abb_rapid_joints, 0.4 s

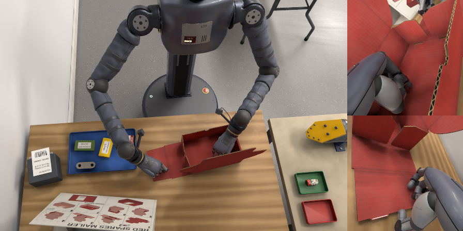R joints 37 42 -46 77 85 -55 -50, 567 -229 -1, 2 7 -100, 49 87 7, 30, tips 14 15 107, 16 77 107, 6 44 75, -10 40 66, -21 39 60. L joints 23 27 -42 99 39 -48 -4, 534 54 15, 17 -17 -97, -70 68 -24, 0, tips 21 -44 81, 18 -43 123, 6 -43 75, -10 -40 66, -22 -39 60. Torso joints 698. Base. Camera 924 -245 1383, -40 9 -91, 14 99 4
T_ROB_R: MoveAbsJ [37.4,42.3,-45.8,76.8,85.5,-55.4,-50.4], vmax, fine, tool0;
T_ROB_R: g_MoveTo 30.2;
T_ROB_R: Set_thumb [14.4,15.3,107.2];
T_ROB_R: Set_index [16.0,77.5,107.5];
T_ROB_R: Set_middle [6.1,43.5,74.9];
T_ROB_R: Set_ring [-10.2,40.2,65.7];
T_ROB_R: Set_little [-21.0,38.7,59.8];
T_ROB_L: MoveAbsJ [23.3,27.3,-41.6,99.0,38.8,-47.7,-3.6], vmax, fine, tool0;
T_ROB_L: g_MoveTo 0.0;
T_ROB_L: Set_thumb [21.3,-43.8,80.5];
T_ROB_L: Set_index [18.0,-43.0,122.7];
T_ROB_L: Set_middle [6.1,-43.2,74.6];
T_ROB_L: Set_ring [-10.0,-40.1,65.9];
T_ROB_L: Set_little [-22.3,-38.8,60.0];
Set_torso [698.1];
Set_base [0.0,0.0,0.0];

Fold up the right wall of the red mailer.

T_ROB_R: MoveAbsJ [38.1,42.5,-45.9,78.0,85.1,-56.1,-48.6], vmax, fine, tool0;
T_ROB_R: g_MoveTo 28.3;
T_ROB_R: Set_thumb [18.7,17.3,106.2];
T_ROB_R: Set_index [15.5,77.6,108.0];
T_ROB_R: Set_ring [-10.2,39.5,66.3];
T_ROB_R: Set_little [-20.6,38.7,59.9];
T_ROB_L: MoveAbsJ [22.9,27.0,-42.4,96.9,38.8,-47.1,-4.4], vmax, fine, tool0;
T_ROB_L: Set_thumb [20.9,-44.5,79.9];
T_ROB_L: Set_index [17.1,-46.8,123.7];
T_ROB_L: Set_middle [6.1,-43.2,74.5];
T_ROB_L: Set_ring [-10.0,-40.1,65.8];
T_ROB_L: Set_little [-21.5,-38.6,59.5];
Set_torso [697.0];
